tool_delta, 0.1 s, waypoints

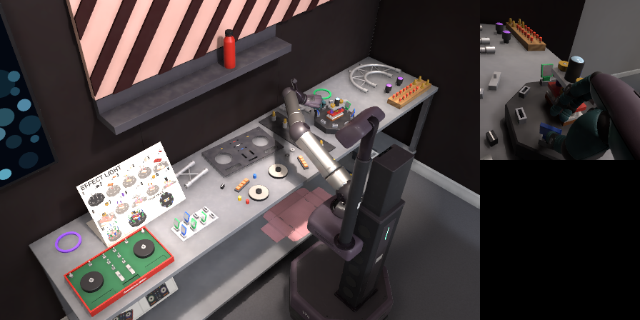R 418 1475 2095, 32 85 42, 95 -30 -11, 20, tips 15 29 124, 23 64 125, 6 64 126, -10 42 59, -22 40 53. Base. Camera 1588, -1 67 75, 100 1 0

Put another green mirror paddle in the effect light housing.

R435452414533486453499t500501500i500501500m501500500r500499506l501499506 B500500500
